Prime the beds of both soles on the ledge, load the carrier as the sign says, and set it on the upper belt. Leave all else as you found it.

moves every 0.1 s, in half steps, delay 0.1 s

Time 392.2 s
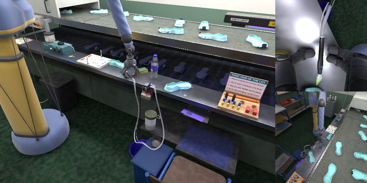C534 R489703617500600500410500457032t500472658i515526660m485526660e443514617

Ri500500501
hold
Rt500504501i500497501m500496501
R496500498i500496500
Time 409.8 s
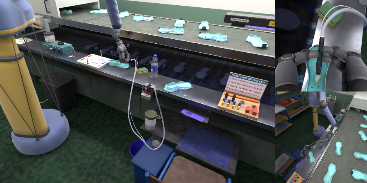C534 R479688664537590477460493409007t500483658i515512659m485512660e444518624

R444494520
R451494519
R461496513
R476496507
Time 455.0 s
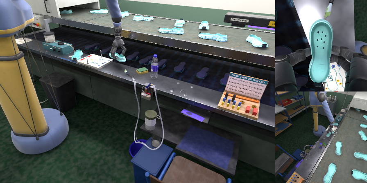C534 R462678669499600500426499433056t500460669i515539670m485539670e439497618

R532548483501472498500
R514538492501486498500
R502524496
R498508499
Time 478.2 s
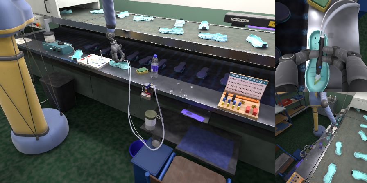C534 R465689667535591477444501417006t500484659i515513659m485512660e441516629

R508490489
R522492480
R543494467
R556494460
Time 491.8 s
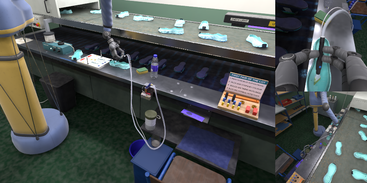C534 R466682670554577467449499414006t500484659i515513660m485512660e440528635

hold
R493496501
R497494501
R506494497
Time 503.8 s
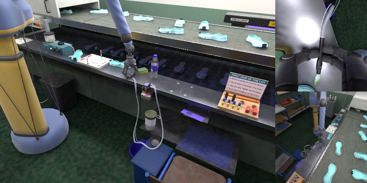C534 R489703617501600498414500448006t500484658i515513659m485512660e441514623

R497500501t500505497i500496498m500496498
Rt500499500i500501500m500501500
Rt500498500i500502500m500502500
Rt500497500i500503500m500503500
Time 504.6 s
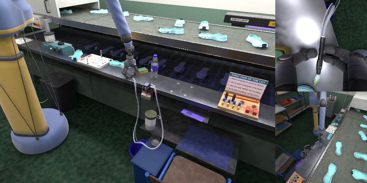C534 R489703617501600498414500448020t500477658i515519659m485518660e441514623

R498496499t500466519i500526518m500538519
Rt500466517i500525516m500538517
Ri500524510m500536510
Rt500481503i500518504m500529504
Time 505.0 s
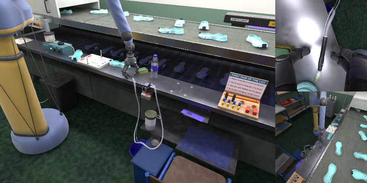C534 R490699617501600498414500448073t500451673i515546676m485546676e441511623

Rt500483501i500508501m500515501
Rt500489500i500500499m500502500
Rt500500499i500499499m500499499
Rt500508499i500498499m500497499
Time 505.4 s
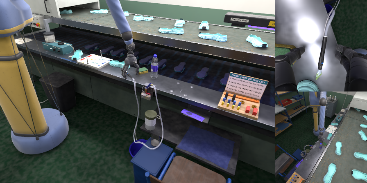C534 R490698617500600498414499449101t500435677i515558679m485558679e441512623

Rt500515500i500489500m500489500
Rt500528499i500478499m500478499
Rt500532499i500475499m500475499
Rt500527499i500481500m500480500
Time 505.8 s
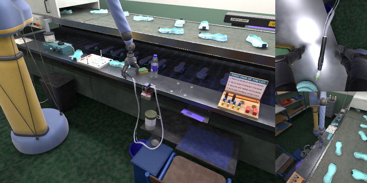C534 R490698617501600498414499449095t500438676i515555677m485556677e441512623

R491528500t500516499i500495500m500494501
R491522500t500504501i500504502m500503502
R491510500t500497501i500508502m500506502
R491496500t500494502i500509502m500508502
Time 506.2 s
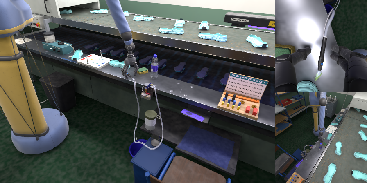C534 R490698617501600498414500448062t500457675i515541676m485542676e441512623

R490478501t500492501i500510501m500509501
R490458506500498500500t500492501i500508501m500508501
R488442518500494500500t500497500i500502500m500502500e497460485
R483440532500490500500t500493500i500505500m500505500
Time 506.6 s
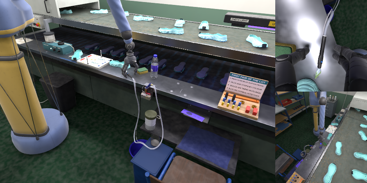C534 R489695618501600498415500448078t500450677i515550678m485550678e440506622

R476456548500486500500
R473472558500484500500m500504500
R472482569502482501500
R472482569502482501500i500501500
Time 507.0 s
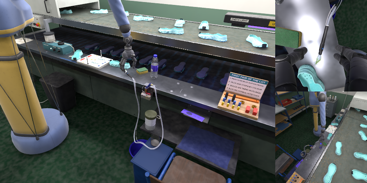C534 R485685627502600498420500440089t500443677i515554678m485554678e439497619

R468482567502482501500
R468480567500482500500
R470482568500482500500
R470482568501482503500
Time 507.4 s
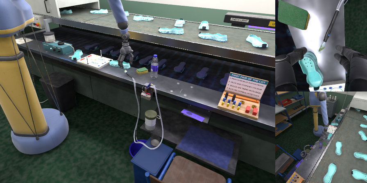C534 R479682641502600499429500430090t500443677i515555678m485555678e439494619

R471482566501482503500
R469482565502482501500
R470484563502484501500
R473486558500484500500
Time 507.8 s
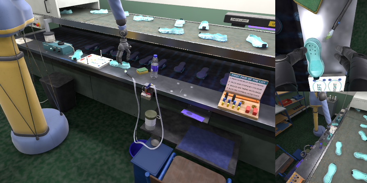C534 R473679656501600499439500421090t500443677i515555678m485555678e439493620

R474490552500486500500
R479496543502488501500
R485508533502490501500
R489518521
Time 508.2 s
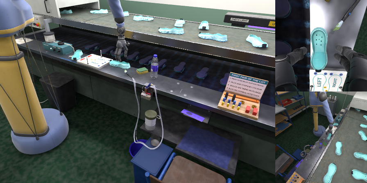C534 R468677668500600500447500415090t500443677i515555678m485555678e439495621

R492522511500496500500
R495518504
R497512501
R496506498
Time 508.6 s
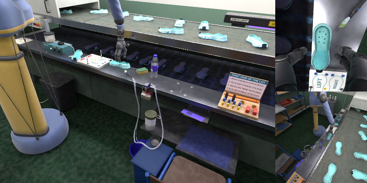C534 R467682671500600500451500413090t500443677i515555678m485555678e440499623

R496502498
hold
hold
hold
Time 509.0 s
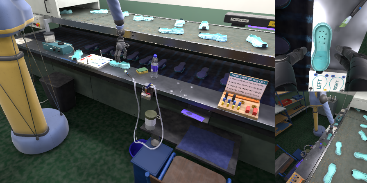C534 R467683671500600500451500413090t500443677i515555678m485555678e440501623

hold
hold
hold
R497504496
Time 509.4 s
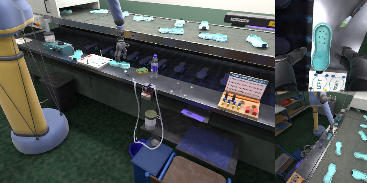C534 R467683671500600500451500413090t500443677i515555678m485555678e440501623

R497516496
R497534496
R497544496
R495544497
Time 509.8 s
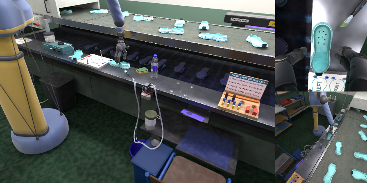C534 R467687671500600500451500413090t500443677i515555678m485555678e440504624

R497534496
R496524495
R497512496
R498504499
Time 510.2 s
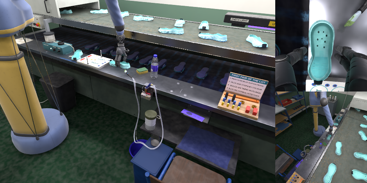C534 R466696670500600500451500413090t500443677i515555678m485555678e441511626

hold
hold
hold
Rt500509500i500492500m500491500
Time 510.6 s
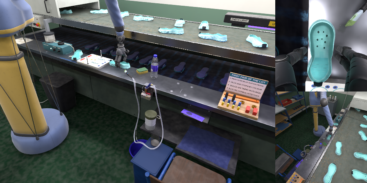C534 R466697671500600500451500413090t500443677i515555678m485555678e441512627

Rt500512496i500488495m500488495
Rt500512494i500488493m500488493
Rt500510490i500492492m500494495
Rt500502500i500500501m500499500
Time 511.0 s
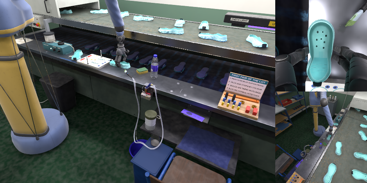C534 R466697671500600500451500413069t500453673i515544674m485545674e441512627

Rt500505503i500498503m500496502
Rt500507503i500494502m500493501
Rt500509501i500492500m500492500
R499488497t500509499
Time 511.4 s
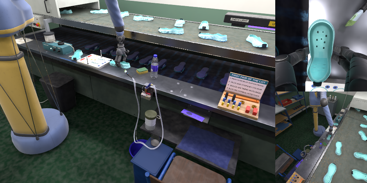C534 R466697671500600500451500413067t500454674i515544675m485544674e441512627

R499476497i500494499m500493499
R496456498501506498500
R496432500500518500500
R495432502500536500500
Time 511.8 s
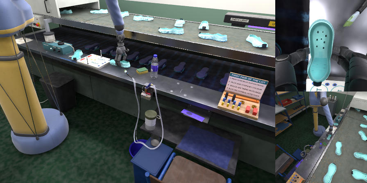C534 R466692670501600500449500414064t500456674i515542675m485543674e441508625

R495458502500556500500
R492484502500568500500
R491494504499572502500e501516494
R491496504499574502500
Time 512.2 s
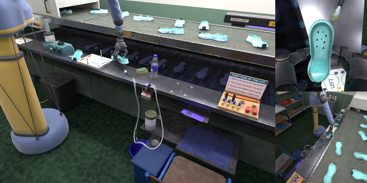C534 R465683671501600500422501438063t500457674i515542674m485542674e440500623

R489494503500574500500
R490494501500574500500
R490492501500574500500
R490494501500574500500
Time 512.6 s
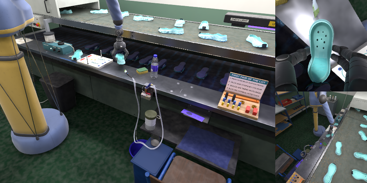C534 R464683672501600500401501488062t500457674i515541674m485542674e440501621

R490494501500574500500
R491496504499574502500
R491496504499574502500
R490498501498574499500
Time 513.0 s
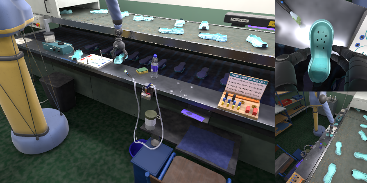C534 R462682673500600500409500541061t500458674i515541674m485542674e440501621

R490498501498574499500
R489498503500574500500
R492496502500574500500
R492498502500574500500
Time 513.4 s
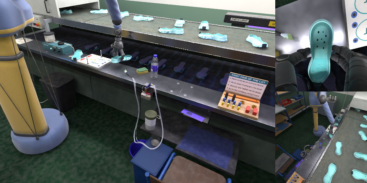C534 R460683674500600499444501583061t500458674i515541674m485542674e440502621

R491498504500574500500
R489498503500574500500
R490498501500574500500e501518498
R491498500500570500500
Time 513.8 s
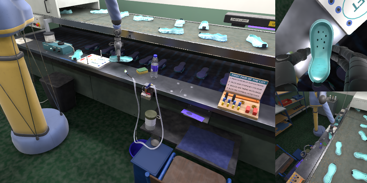C534 R459683675500600500495500600061t500458674i515541674m485542674e440503621

R492498502500566500500
R493506501497556501500
R492520502500544500500
R495528502500528500500
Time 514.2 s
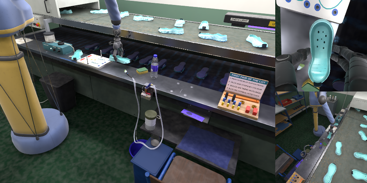C534 R457684675500600499542501591061t500458674i515541674m485541674e440504620

R496526498500512500500
R496516498500504500500
hold
R498498499
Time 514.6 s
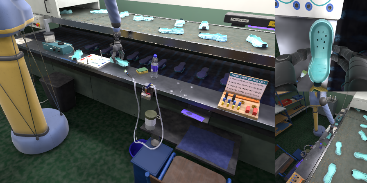C534 R457690675499600499554501584060t500458674i515541674m485541674e441509623

hold
hold
R498496499
hold
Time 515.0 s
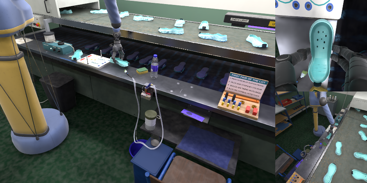C534 R457690675499600499554501584060t500458674i515541674m485541674e441509623

hold
R497506501501500498500
R497518501
R496528500
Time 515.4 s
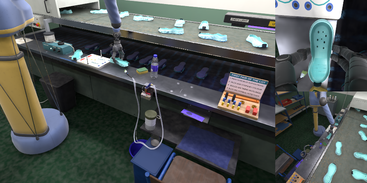C534 R457691676500600500554501584060t500458674i515541674m485541674e441509623

R496530500
R492520502
R489508503
R490498501
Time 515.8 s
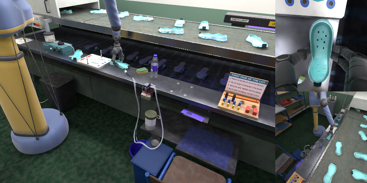C534 R456697676500600500554501584060t500458674i515541674m485541674e441514626

hold
hold
hold
Rt500503500i500498500m500498500
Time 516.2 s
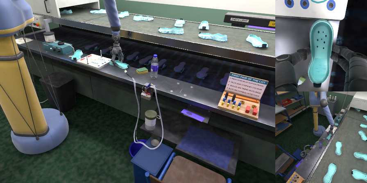C534 R455697676500600500554500584060t500458674i515541674m485541674e441514626

Rt500499500i500500501m500500501
Rt500498503i500502503m500502503
Rt500497503i500503504m500503504
R498498499t500497502i500504503m500504503
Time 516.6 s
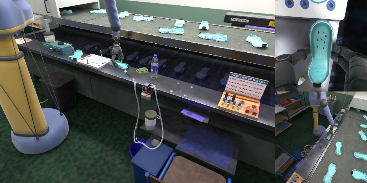C534 R455697677500600500554500584063t500457674i515542675m485543675e441514626

Rt500495500i500505501m500505501
Rt500495500i500505500m500504500
Rt500495500m500504500
Ri500503500
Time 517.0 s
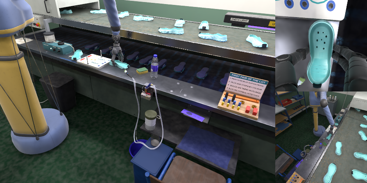C534 R455697677500600500554500584073t500451676i515547678m485548678e441514626

hold
hold
hold
R498492499
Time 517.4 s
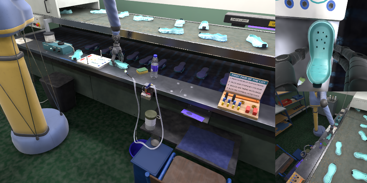C534 R455697677500600500554500584078t500449676i515550678m485550678e441514626

R498484499
R498474499t500499500
R496466498
R496466498
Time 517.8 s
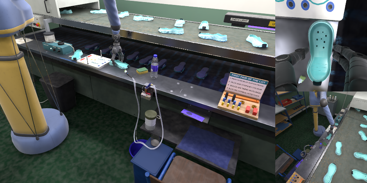C534 R456695677500600500554500584079t500449676i515550678m485550678e441512625

R499474497
R498486499
hold
hold
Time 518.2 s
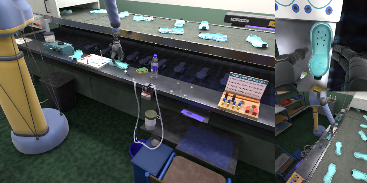C534 R455690677500600500554500584079t500448676i515550678m485550678e441509623

hold
hold
R499490493501494498500t500508494i500492492m500492492
R503486490501488498500t500512488i500488487m500488487
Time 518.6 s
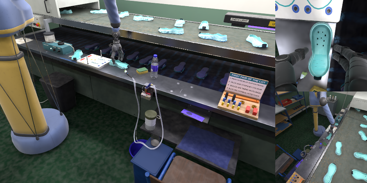C534 R455690677500600500554500584079t500448676i515550678m485550678e441509623

R509488480500474500500t500512487i500486484m500486484
R516492470500460500500t500512488i500488489m500488489
R522492460502444501500i500489494m500489494
R525492454502434501500t500505496i500497498m500497498
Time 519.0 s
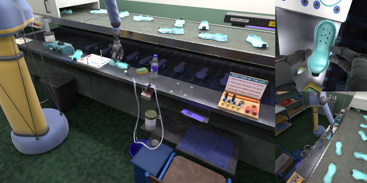C534 R457688673500600500537500593048t500463663i515533662m485533662e440506622

R524492452500432500500t500503499i500496500m500496500
R525490450501430498500t500504500i500498500m500498500
R527490451501430498500t500495504
R527490451502430501500t500501499i500496499m500496499e499498493
